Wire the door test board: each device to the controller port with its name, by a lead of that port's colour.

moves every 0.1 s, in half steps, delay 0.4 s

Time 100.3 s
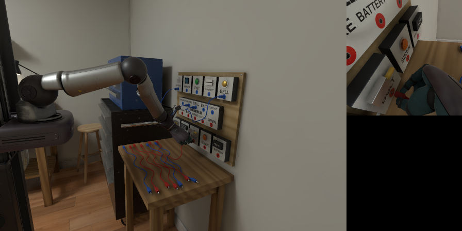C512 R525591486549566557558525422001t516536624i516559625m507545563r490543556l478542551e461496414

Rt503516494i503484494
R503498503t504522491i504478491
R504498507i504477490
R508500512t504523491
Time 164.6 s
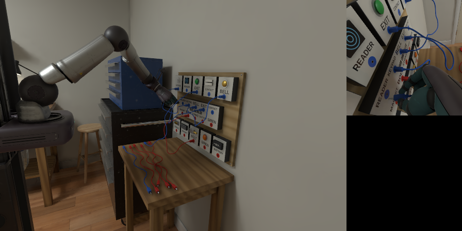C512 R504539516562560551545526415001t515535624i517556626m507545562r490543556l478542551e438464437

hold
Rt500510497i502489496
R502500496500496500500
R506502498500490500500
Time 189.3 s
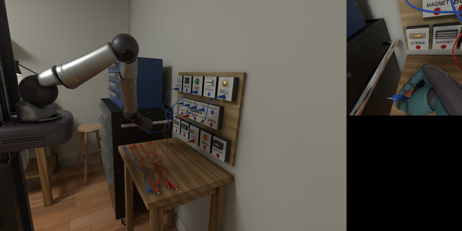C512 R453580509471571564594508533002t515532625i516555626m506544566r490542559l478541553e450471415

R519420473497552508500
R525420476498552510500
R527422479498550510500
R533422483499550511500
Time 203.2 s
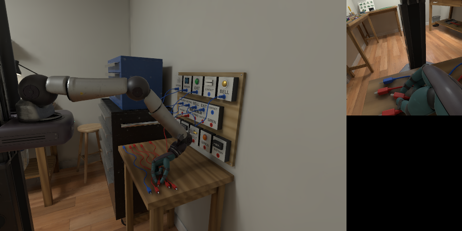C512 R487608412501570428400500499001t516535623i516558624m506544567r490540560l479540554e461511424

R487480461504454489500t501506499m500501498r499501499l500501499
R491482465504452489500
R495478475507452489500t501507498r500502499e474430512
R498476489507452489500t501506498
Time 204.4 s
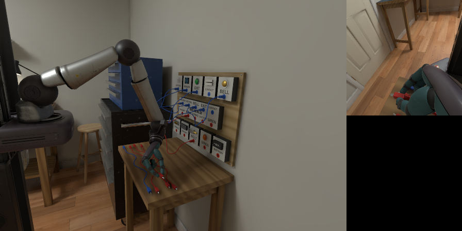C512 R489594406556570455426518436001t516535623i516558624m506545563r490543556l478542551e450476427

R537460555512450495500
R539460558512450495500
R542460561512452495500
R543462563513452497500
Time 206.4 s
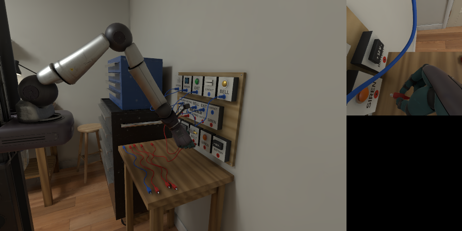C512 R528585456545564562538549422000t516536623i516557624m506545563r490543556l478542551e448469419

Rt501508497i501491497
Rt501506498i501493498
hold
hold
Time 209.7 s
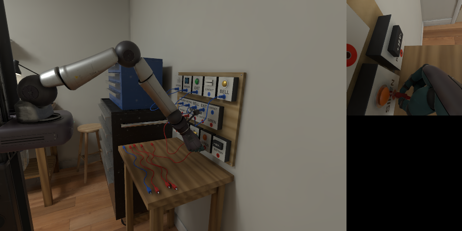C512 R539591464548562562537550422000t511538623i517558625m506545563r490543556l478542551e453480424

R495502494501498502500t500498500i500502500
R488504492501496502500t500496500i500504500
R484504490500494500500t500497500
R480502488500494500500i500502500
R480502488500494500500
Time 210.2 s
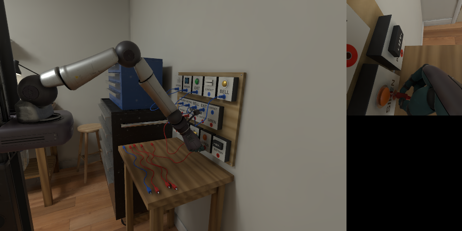C512 R540591464548561563537551422001t511536623i516559625m506545563r490543556l478542551e453480423

R481502490498494501500t502498500i500501500m500499504r500498502l500499501e494490508
R485502492t503497501i499501500m500499506r500499504l500498505e495494507
R490500495t503497501i499502500m500500507l500499503
R495500497500498500500m500500505r500499506l501499506
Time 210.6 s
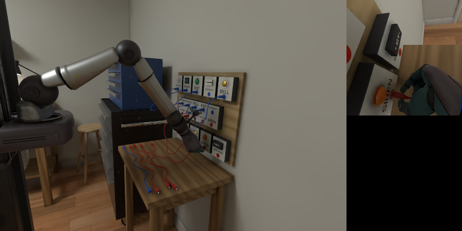C512 R537592463546561564539551423005t511533623i516562625m506545563r490543556l478542551e453478423

Rt501498501i499501500m500501504l501499504
Rm500500502r500499505
Rt501499500m500500502r500500502
R499498498t501506500i500496500m500499503r500500502l500500501
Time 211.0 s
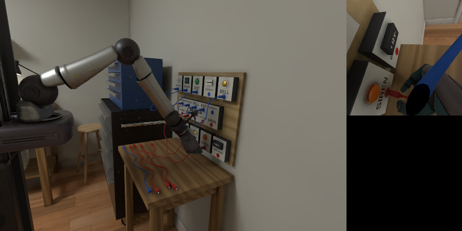C512 R535592462544562565541551424009t514530624i516564625m506544569r490541560l478540555e452478424

R500496497t501506500l500500501
Ri500496500
Rt500504500i501496500
Rt500504500i501496500
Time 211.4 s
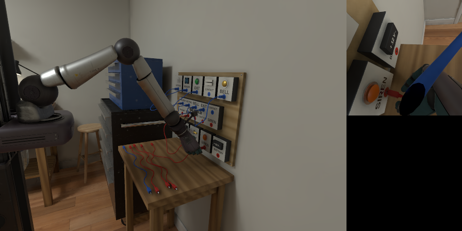C512 R535592462544562565541551424010t514529624i515565625m507544572r490540565l479539559e452478424

Rt500504500i501496500
Rt500505500i500496500
Rt500499500i500496500
R500498500t500505498i500496498
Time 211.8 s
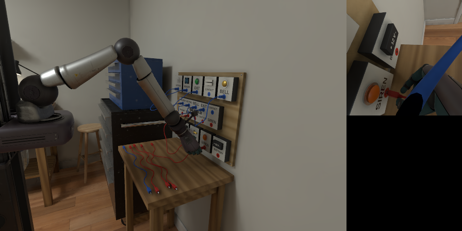C512 R535592462544562565541551424001t515535624i516560625m507543574r490540566l479539559e452477424

Rt501511496i501490496m500500497r500500498l500500498
R503496503t502518493i503486494r500500497l501500497
R504494505t502515495i502487495m500500497
R509492508t502512496i502489496m500500497r500500497l501501497
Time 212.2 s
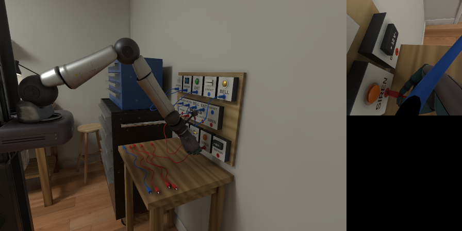C512 R535592462544562565541551424000t515537625i516557626m507543574r490540566l479539559e452477424

R512492511t502514495i502487495m500500497r500500497
R513492515t503516494i503484494m500500497l500500498
R516492518t503514495i503486495m500500497r500500497l500500498
R517492523t503508498i502491497m500500497l500500498
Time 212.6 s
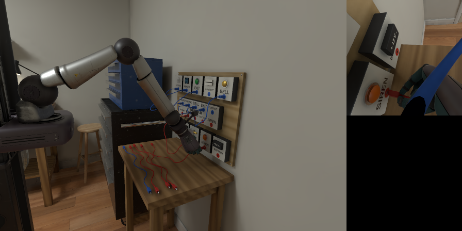C512 R536592462544562565541551424000t514539624i516556625m507543571r490540563l479539557e452478424

R521492524t503505499i501493498m500501498r500501499l500501499
R521492527m500500501r500501501l500500501
Rt506506498i501490497
Rt510508498i502488496
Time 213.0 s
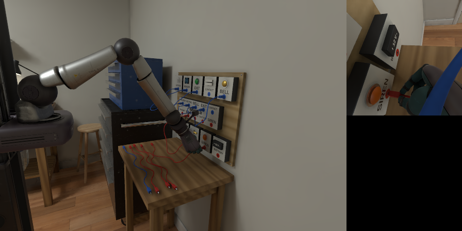C512 R536592462544563564540550423000t513541623i516557625m507543568r490540560l479540554e453478422

R512496514503500497500
Rt511510498i503486495
Rt511511498i503485495
Rt511512497i503484494m500501499r499501499
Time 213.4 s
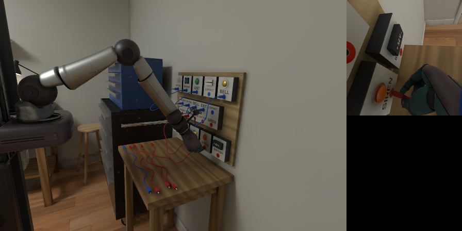C512 R538591463543563564540550424000t505540623i516560626m507544567r490541560l479540554e453479422

R510496512l500500499
R505498506502500499500t511507498i501489496m500500501r500500501l500500501
R502500499t511496501i500498499r500498503l500500502
R498502494t510490502i499505500m499499507r500498504l500500502
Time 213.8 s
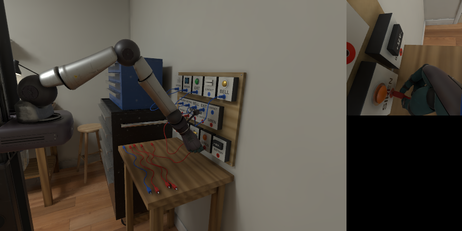C512 R538591463544563565540551424000t505540622i516559626m507544568r490541560l478540555e453479422

R493502492t510489502i499506500r500500502l500500502
R488504492t509491501i499507500r500500502
R482504489t502496500i499503500r500500502l500500502
Rt500499500r500500502
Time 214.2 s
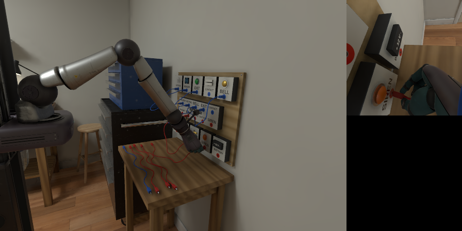C512 R538591463544562565540551424001t509535623i516559625m507543570r490540562l478540556e453479422

Rr500500502
Rt499501500l501500501
hold
hold
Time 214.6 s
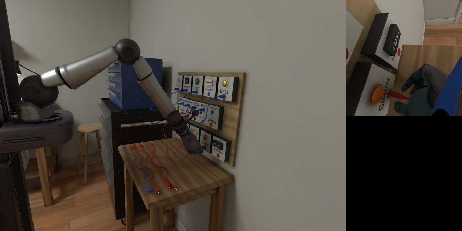C512 R536592462544562565541551424011t516528624i515565625m506543574r490540565l478540558e452478424

R496498498500498497500t500505500i501495500l500499501
R493500498
R492500499i501495500
Rt499504500i500495500
Rt499504500i500495500
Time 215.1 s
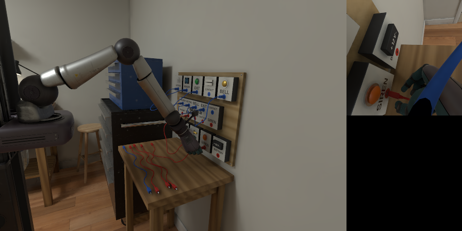C512 R536592462544562565541551424009t515529624i515564626m506543574r490540566l479540559e452478424

Ri500495500
Rt500504500i501494500
R499498498t501504500i501494500
R500496500t500501500i500497499
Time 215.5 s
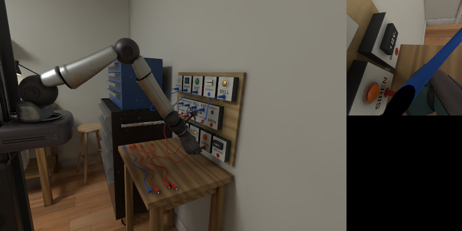C512 R535592462544561565542550424001t515535624i516558626m506543574r490540566l478539560e452477425

R503496500t501512496i502487495m500500499r500500499l501500499
R505494503t502521492i504478491m501500497r500500497l501500497
R508494506t503526489i505473488
R511492509m500500497r500500497
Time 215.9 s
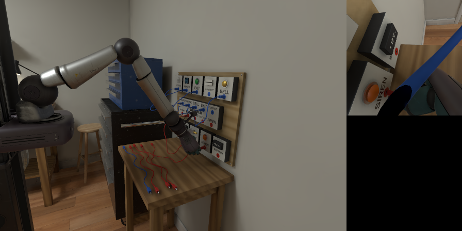C512 R535592462544562565541551424000t515536625i516555626m506543574r490540566l478539560e451477425

R512492514m500500497r500500497l501501497
R516492518m500500497
R517492520i505473487m500500497r500500497
R517492520m500500497r500500497l500500498
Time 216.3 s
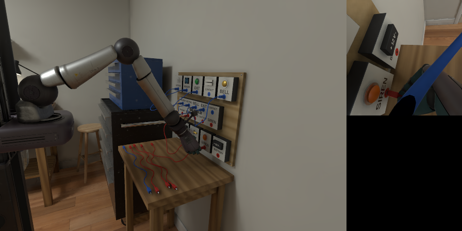C512 R536592462544562565541550424000t514539624i516554626m507543571r490540563l479539557e452477425

R520492523
Rm500500497r500501497l500500498
hold
hold
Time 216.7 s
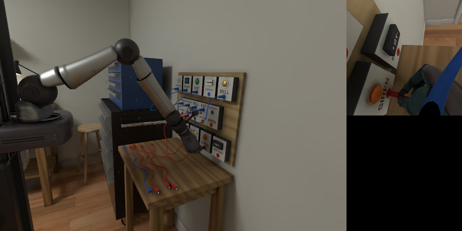C512 R536592462544562564540550424000t513539624i516554626m506543568r490540560l479540554e452478424

Rm500501498r499501499l500501499
hold
hold
R508496509502498499500t504520492i505476489r500501500e498500510
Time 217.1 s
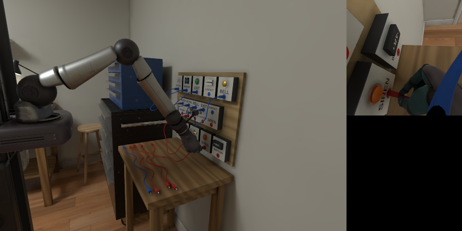C512 R537592462544563564540550423000t513540624i516555626m506544564r490541557l479541552e452479424

R499498498500498497500t503508497i502489495m500499504r500500502l501499503e493494516
R485496492t502495500i500504499m500499508r500500505l501498507e486482520
R469492485499498498500t502490500i499510499m500499506r500499505e480474517
R445486476497492497500t501489501i499511499r500498504e479462497
R423480468496486498500m500500502r500498503l500500502e483454459
R403480473493476495500t500497500i500503500m500500502r500499503e492456420
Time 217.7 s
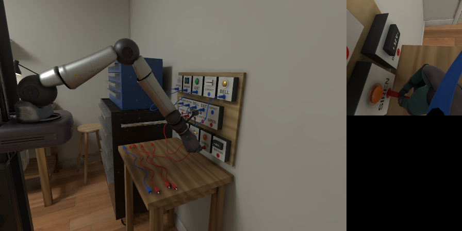C512 R536592462544563564541550423000t514539624i516555626m506544565r490541558l479540553e452477426

R391482480492466494500m500500502l500500501e495462399
R386486493491458489500m500500502
R386488505490454488500i500499500m500500502r500501501
R385494517491452487500m500500502r500501501
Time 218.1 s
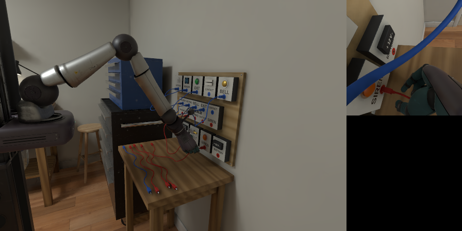C512 R528590459542564565545548425011t515528625i515566625m506543571r490539564l479539559e449471421

R389496524491452487500
R390502531492452488500
R394504536494454487500
R393508541494454487500
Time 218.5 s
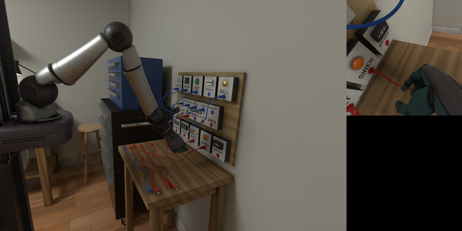C512 R509588458530566569562541433010t515529624i516566625m507543573r490540565l479539559e448467406

R396510544495454485500
R401510550495454485500
R405512555495454485500
R411514563498454486500
